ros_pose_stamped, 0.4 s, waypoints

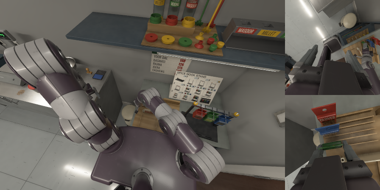R 475 134 84, 47 0 -88, -1 -100 0, 67. L 254 423 391, 0 1 -100, 76 -65 0, 94. Base. Camera 10 19 983, 52 12 -85, 24 -97 0
right_pose: {position: {x: 0.4754, y: 0.1336, z: 0.0839}, orientation: {x: -0.970, y: 0.004, z: -0.244, w: 0.000}}
right_gripper: {position: 0.0667}
left_pose: {position: {x: 0.2541, y: 0.4229, z: 0.3912}, orientation: {x: -0.908, y: -0.419, z: -0.003, w: 0.003}}
left_gripper: {position: 0.0940}
base: {forward: 0.0000, left: 0.0000, turn_left: 0.000}

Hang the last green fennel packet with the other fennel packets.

right_pose: {position: {x: 0.4751, y: 0.1341, z: 0.0771}, orientation: {x: -0.969, y: 0.004, z: -0.247, w: 0.001}}
right_gripper: {position: 0.0599}
left_pose: {position: {x: 0.2539, y: 0.4230, z: 0.3912}, orientation: {x: -0.908, y: -0.419, z: -0.003, w: 0.003}}
